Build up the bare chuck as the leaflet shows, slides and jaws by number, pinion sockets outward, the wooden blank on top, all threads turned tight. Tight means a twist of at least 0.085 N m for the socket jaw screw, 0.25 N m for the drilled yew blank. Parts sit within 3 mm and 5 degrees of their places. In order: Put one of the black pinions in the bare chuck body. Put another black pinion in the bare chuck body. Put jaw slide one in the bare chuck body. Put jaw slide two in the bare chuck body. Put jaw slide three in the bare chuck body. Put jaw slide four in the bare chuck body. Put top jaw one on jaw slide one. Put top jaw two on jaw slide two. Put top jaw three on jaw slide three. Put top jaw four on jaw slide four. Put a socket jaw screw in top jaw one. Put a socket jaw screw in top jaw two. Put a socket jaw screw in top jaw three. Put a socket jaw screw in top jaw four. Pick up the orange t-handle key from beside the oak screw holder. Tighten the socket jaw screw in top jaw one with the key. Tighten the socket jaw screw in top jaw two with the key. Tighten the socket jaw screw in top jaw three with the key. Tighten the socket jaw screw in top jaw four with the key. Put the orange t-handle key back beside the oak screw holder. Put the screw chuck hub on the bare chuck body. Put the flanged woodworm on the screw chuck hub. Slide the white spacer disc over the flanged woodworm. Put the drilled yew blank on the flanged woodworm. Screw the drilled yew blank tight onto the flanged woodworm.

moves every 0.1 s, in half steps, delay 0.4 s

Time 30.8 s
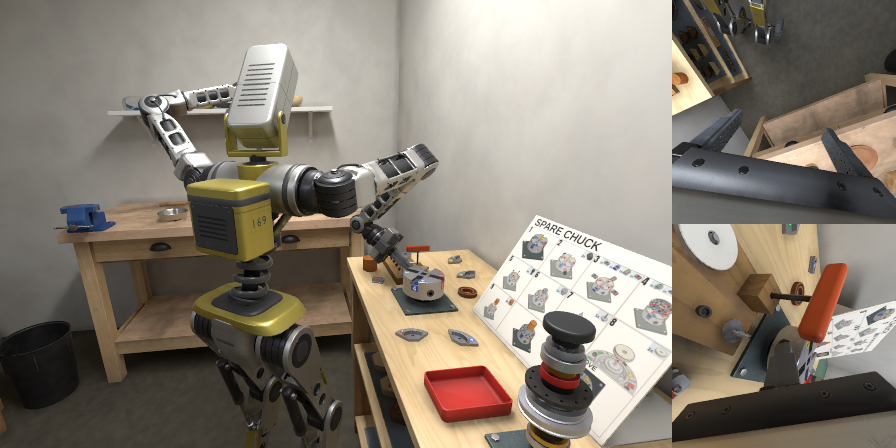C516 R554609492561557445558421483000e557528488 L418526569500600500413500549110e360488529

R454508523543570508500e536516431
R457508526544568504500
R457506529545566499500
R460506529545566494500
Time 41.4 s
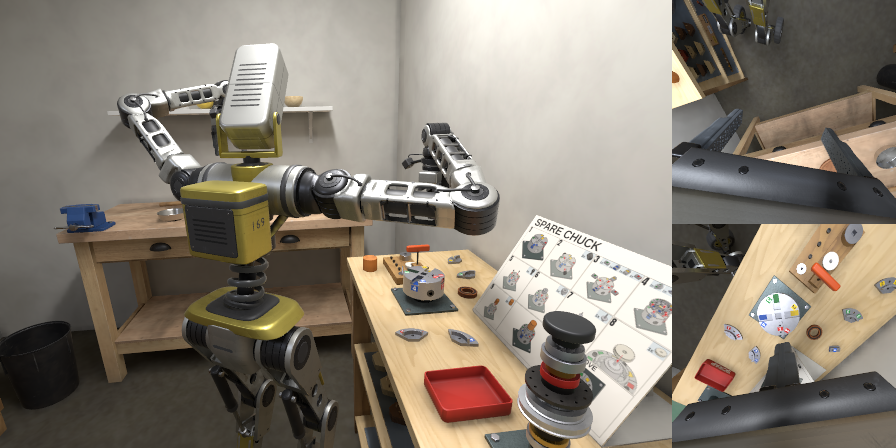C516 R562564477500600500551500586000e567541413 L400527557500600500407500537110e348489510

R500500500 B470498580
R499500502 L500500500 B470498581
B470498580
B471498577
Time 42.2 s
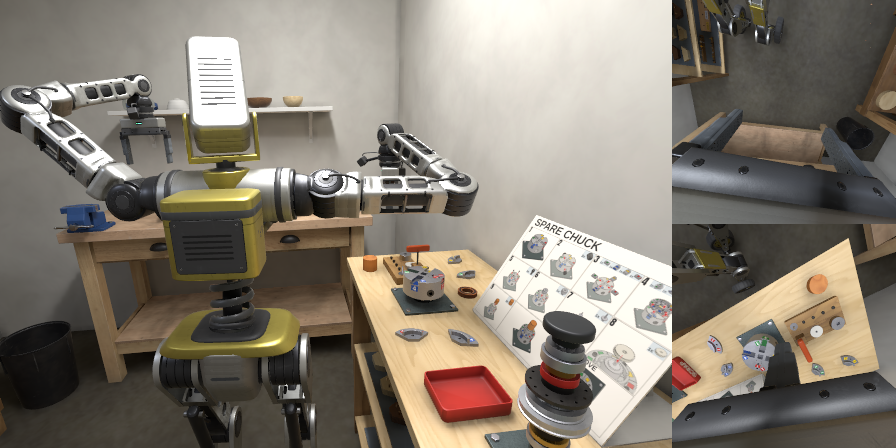C516 R535564503500600500508500600000e567541447 L353527504500600500400500493110e327489439

R503500500 L502500501 B485500541
B488500531
L500500503 B492500520
hold
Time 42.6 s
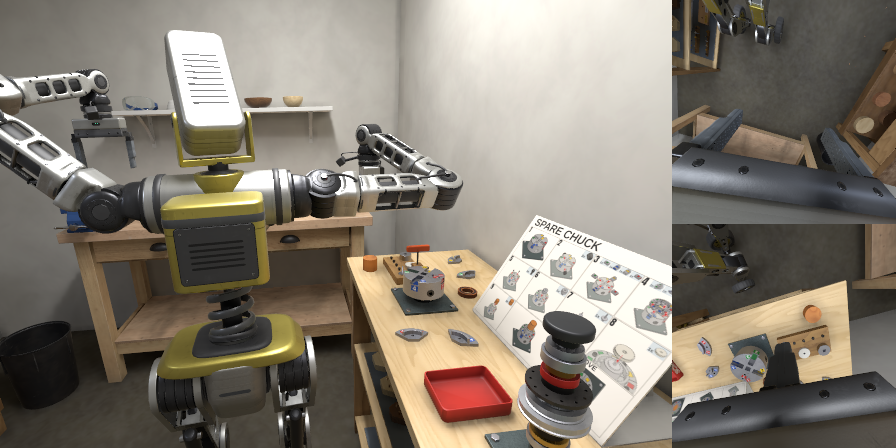C516 R522564509500600500491500600000e564541458 L344526480500600500403500477110e328489415

R501500498 L502500504 B495500495
R500500500 B487500482
B476500468
R504498495 B465501454
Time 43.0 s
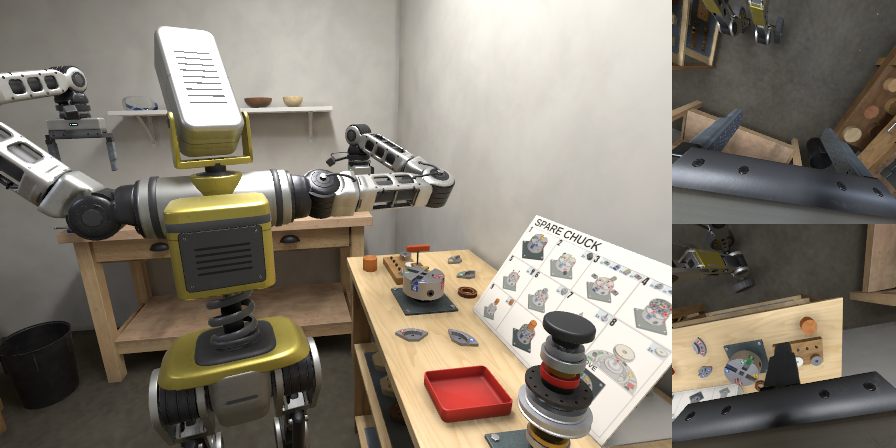C516 R516564511500600501483500599000e561541465 L340526468500600500405500469110e330489399

R504500495 L503498497 B457502443
B451503434
L501500498 B446504428
L500500500 B444504425
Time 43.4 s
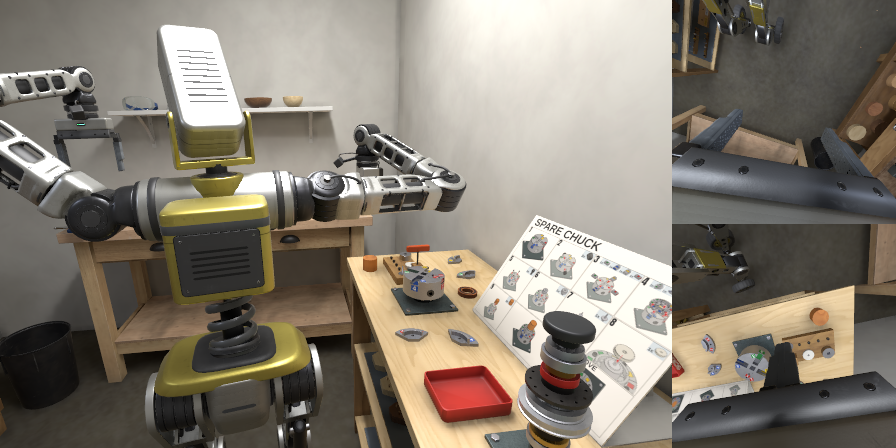C516 R524564500500600500490500599000e565541454 L346527469500600500403500475110e332488400

B444504425
B446504427
B450503433
B457503441
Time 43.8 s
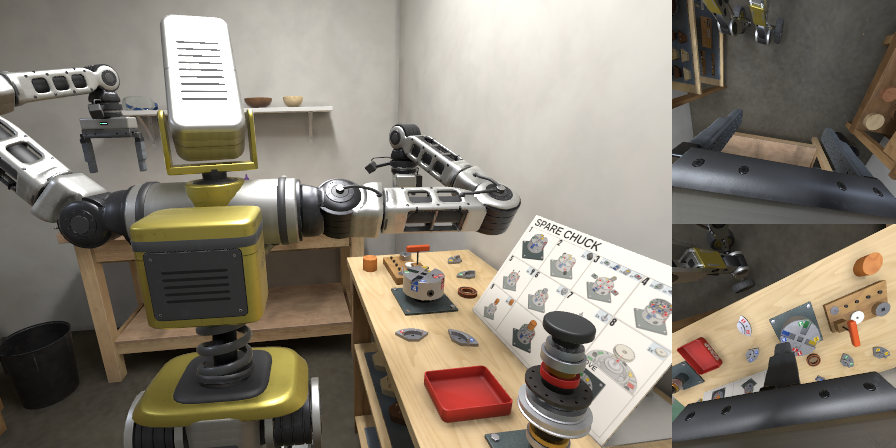C516 R545564460500600500510500600000e575542410 L364527466500600500400500495110e335488401

B465502451
B473501463
B483500478
R500500503 L499500502 B495500490
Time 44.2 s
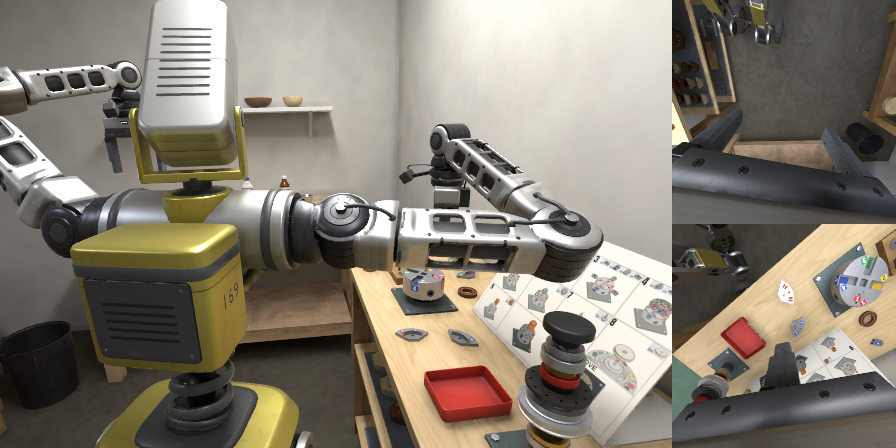C516 R557564411500600501532499595000e575542349 L382526458500600500402500517110e341488401

R500500506 L497502503 B508500487
B521500472
B533499454
R503502500 L506500502 B542498442
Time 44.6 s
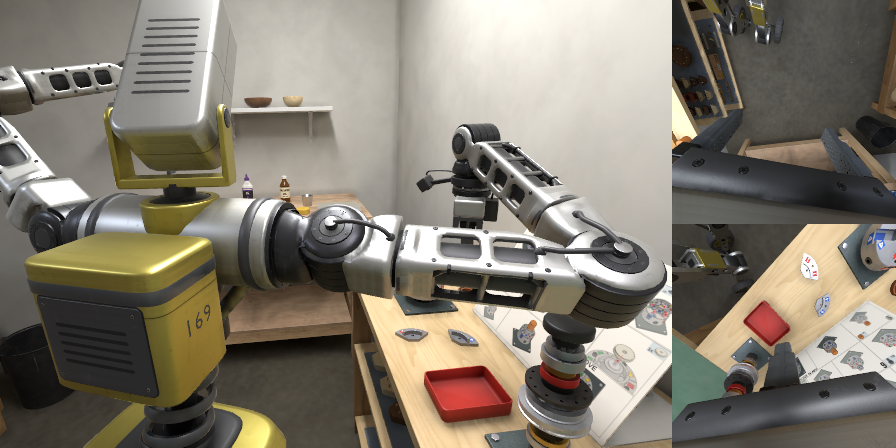C516 R559564395500600501539499592000e572542332 L388526454500600500403500525110e342488401

B545497437
B542497439
B535498449
B524499465
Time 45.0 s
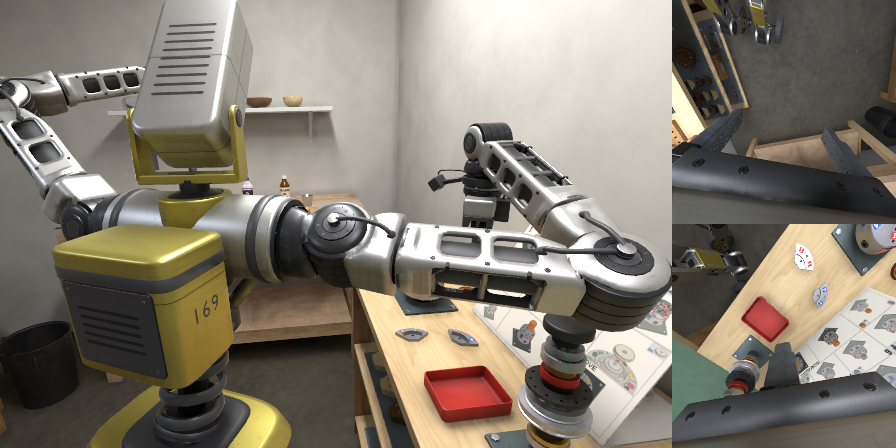C516 R566564393501600500550499587000e572541329 L403526472500600500407500536110e352488425

B511500484
R497500500 L494500498
hold
hold
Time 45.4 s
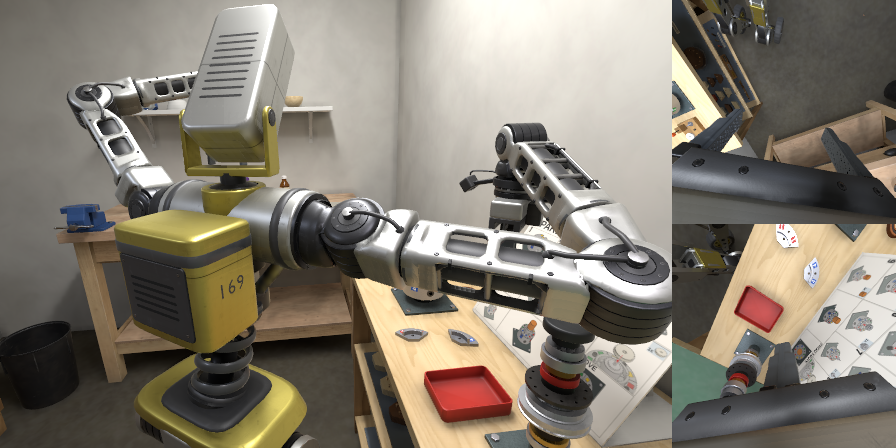C516 R576564389500600500562500578000e571542324 L427527492500600500413500550110e369488452

R502500501 L502500501
hold
hold
hold
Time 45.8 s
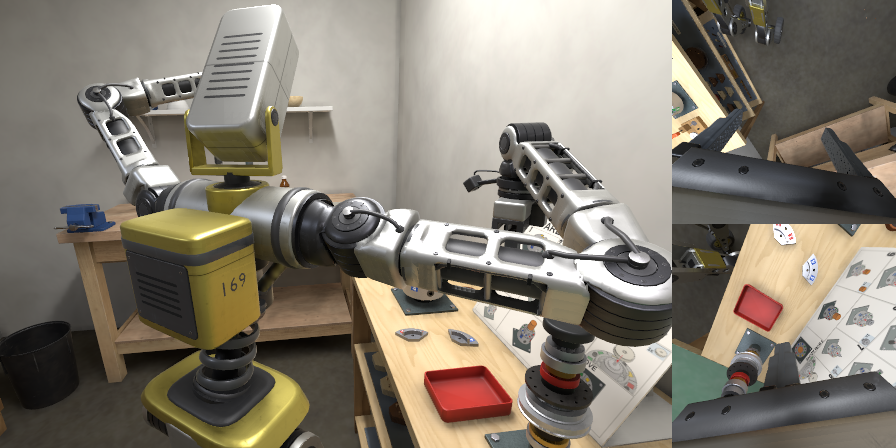C516 R576564388501600500563500578000e571541324 L427526492500600500414500550110e369489453

hold
R507498492e497496492
R510492485e490488484 Le500496500
R514490480e487484481 Le501498498
R513490482e490490487
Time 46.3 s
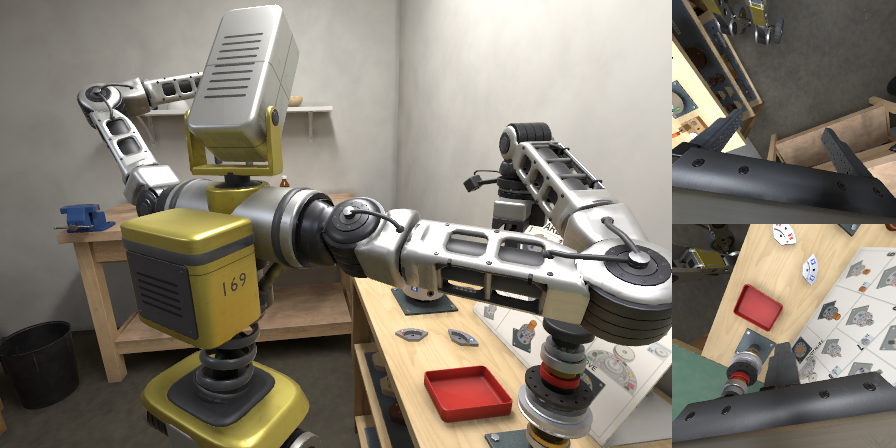C516 R576564388501600500563500578000e571541324 L427526492500600500414500550110e369489453

R522490471e484492479 Le501498498
R544492443e467490459 Le503498497
R562496416500500500536e453484444 Le500506503
R571498405e445474442
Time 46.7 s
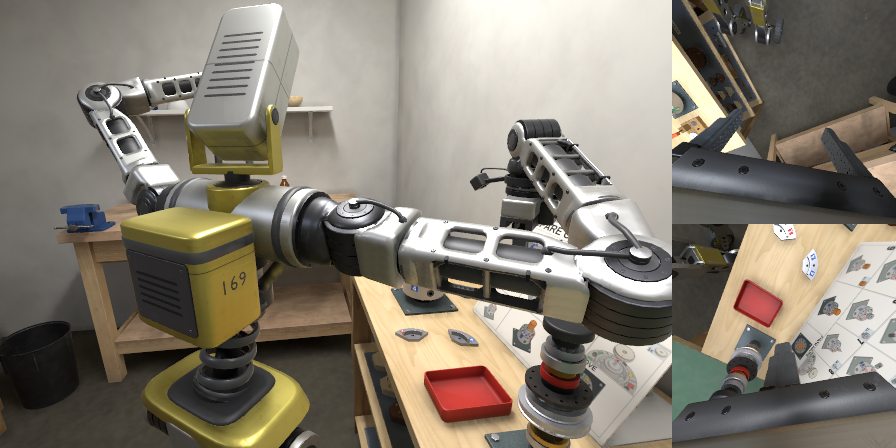C516 R578563385500600500563500578000e570539321 L427527492500600500414500550110e369488453

R572500404500498500500e445458450
R572500404e450444463
R572500404e457434476
R571502405e468442488
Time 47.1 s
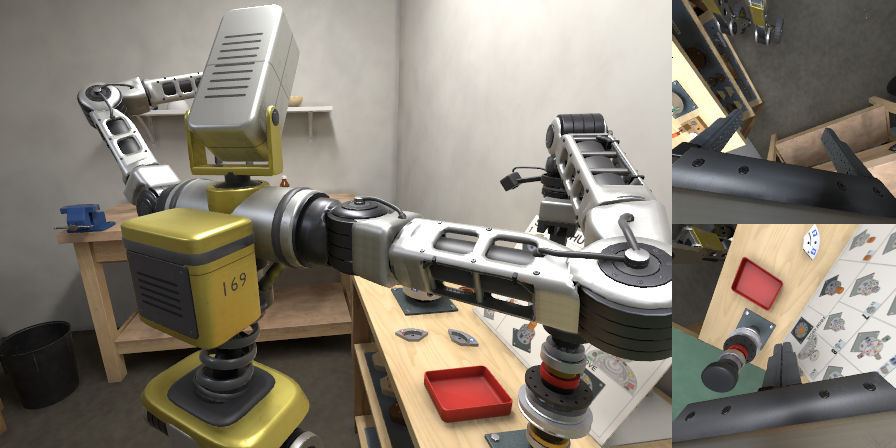C516 R588561372500600501563499578016e563537314 L427526492500600500414500550110e369488453

R568510411
R563526417
R554548431
R537570450
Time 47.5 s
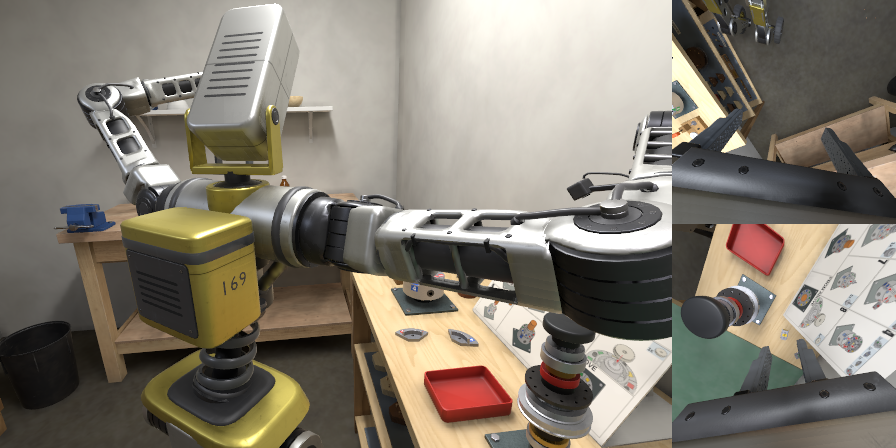C516 R604561352500600500562500578036e553526305 L427526492500600500414500550110e369488453

R522578471
R510570488
R504550498500498500500
R499526502
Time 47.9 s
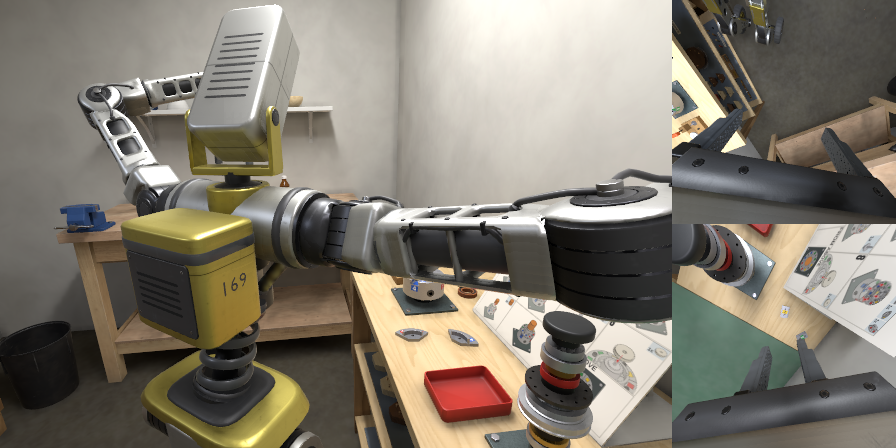C516 R616568336500600501562499578036e551523305 L427526492500600500414500550110e369489453

R499508502
hold
R500500500
R500500500498492499500
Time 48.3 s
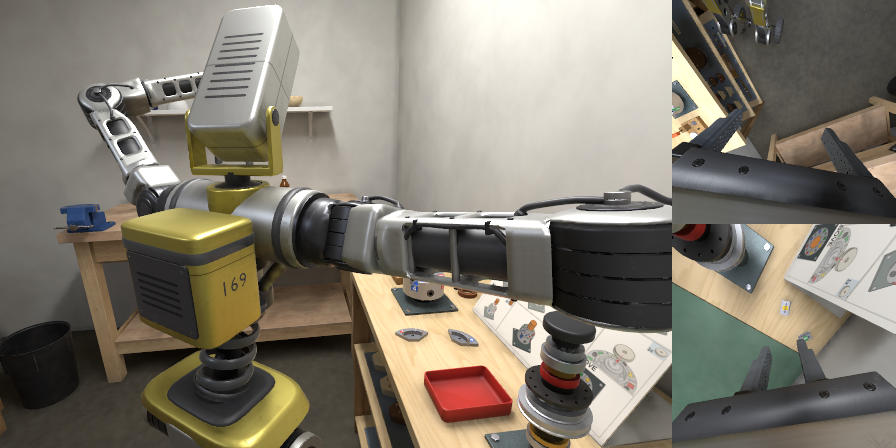C516 R618581333500600500561500579036e552525305 L427526492500600500414500550110e369489453

R500500503497468497500
R498506506495440493500
R498518509496414489500
R497530510498400487500
R497536513500396487500
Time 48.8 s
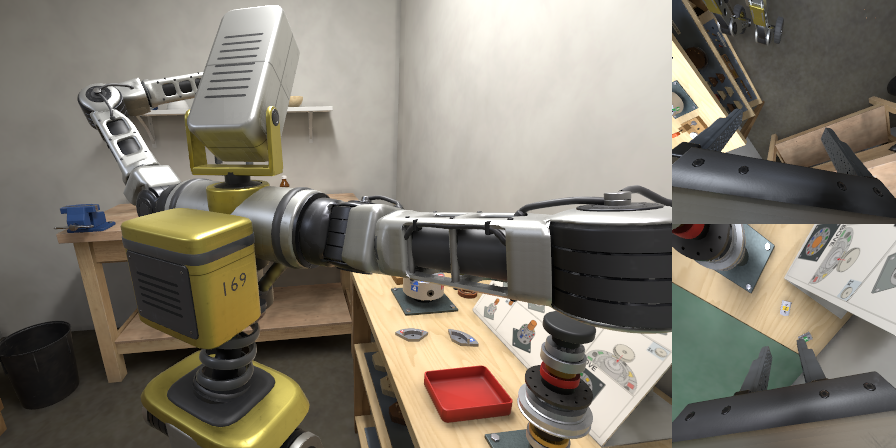C516 R618581333500600500560500580036e552525305 L427526492500600500414500550110e369489453

R497538516502394486500e482520484
R494538516503392487500e482524484
R493540518508392488500e485526487
R493544518511394491500e494530492
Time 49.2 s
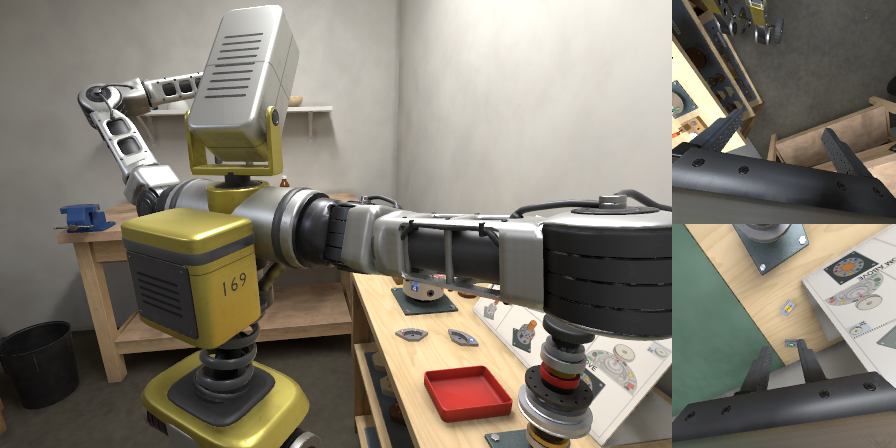C516 R618585335509600501498500600036e548526302 L427526492500600500414500550110e369489453

R491546516512394492500e504534498
R490550518511394494500e510534503
R488556514512394495500
R487564512514394499500
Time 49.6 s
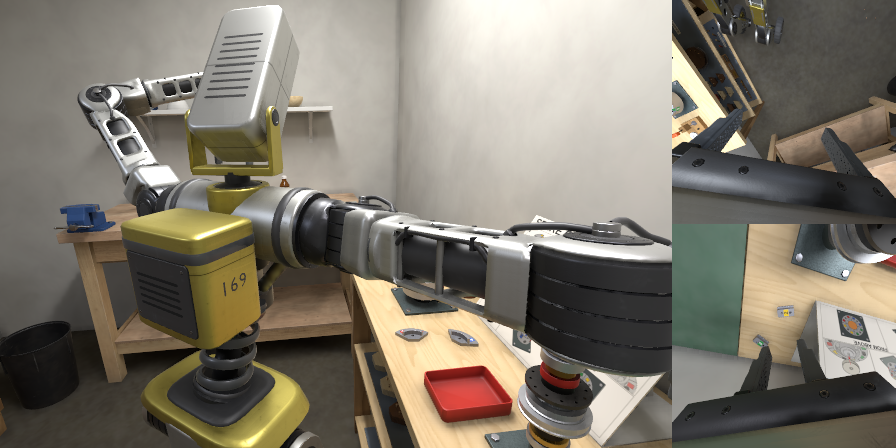C516 R617593338513598512435500576036e545530300 L427526492500600500414500550110e369489453

R488566511513402500500
R492562506509426502500
R496548502504452501500
R498524499503478500500
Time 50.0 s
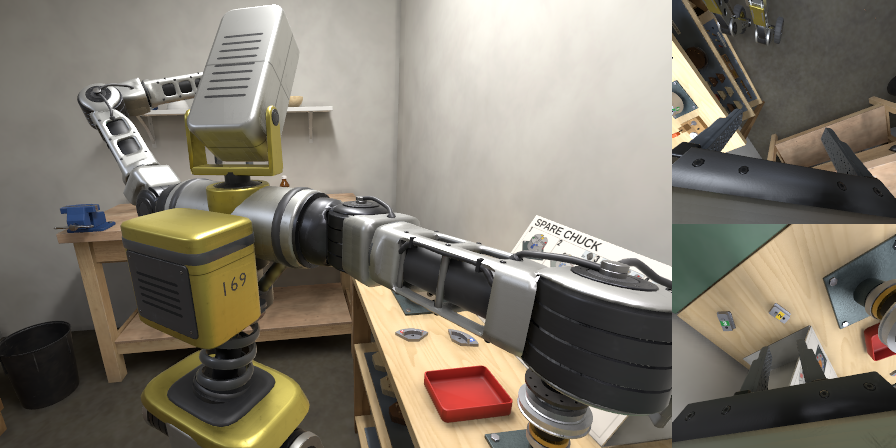C516 R614605342500596529400500500036e550539302 L427526492500600500414500550110e369489453

R498506499
hold
hold
R502510501498502499500
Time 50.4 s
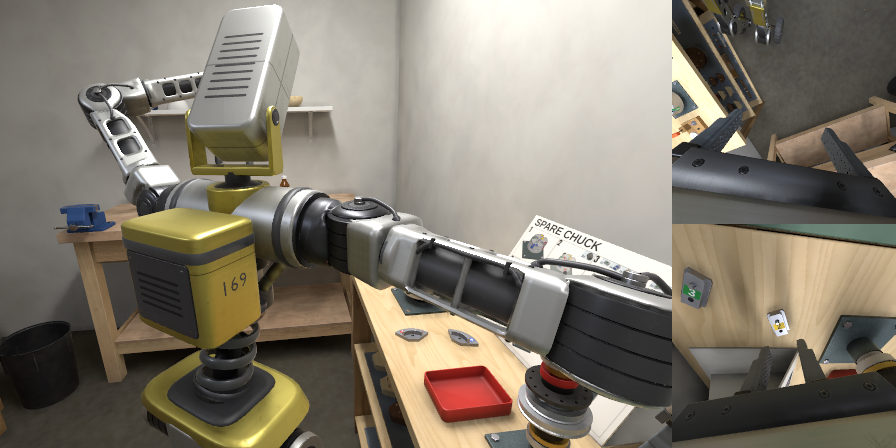C516 R613616343484594530410499456036e556542306 L427526492500600500414500550110e369489453

R502522501498504499500
R502532501
R502534501
R500524500
